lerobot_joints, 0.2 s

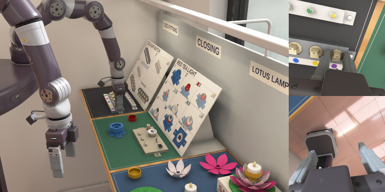R joints 16 16 44 101 0 18 -16, 367 -279 160, 1 0 -100, 0 -100 0, 94. L joints 36 53 33 78 0 17 -12, 380 423 26, -1 -1 -100, 41 -91 0, 30. Torso joints 805. Base. Camera 705 -1041 700, -12 91 -39, 99 13 -2
{"right_j1.pos": 16.4, "right_j2.pos": 15.8, "right_j3.pos": 44.4, "right_j4.pos": 101.4, "right_j5.pos": -0.3, "right_j6.pos": 17.8, "right_j7.pos": -16.2, "right_grip.pos": 100, "left_j1.pos": 36.2, "left_j2.pos": 52.9, "left_j3.pos": 33.2, "left_j4.pos": 77.7, "left_j5.pos": 0.1, "left_j6.pos": 16.6, "left_j7.pos": -12.4, "left_grip.pos": 32, "t1.pos": 805.4, "forward.pos": 0.0, "left.pos": 0.0, "turn_left.pos": 0.0}

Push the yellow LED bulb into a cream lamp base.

{"right_j1.pos": 16.4, "right_j2.pos": 15.8, "right_j3.pos": 44.4, "right_j4.pos": 101.4, "right_j5.pos": -0.3, "right_j6.pos": 17.8, "right_j7.pos": -16.2, "right_grip.pos": 100, "left_j1.pos": 36.2, "left_j2.pos": 50.7, "left_j3.pos": 32.6, "left_j4.pos": 78.8, "left_j5.pos": 0.1, "left_j6.pos": 18.3, "left_j7.pos": -12.4, "left_grip.pos": 32, "t1.pos": 805.4, "forward.pos": 0.0, "left.pos": -0.2, "turn_left.pos": 0.0}
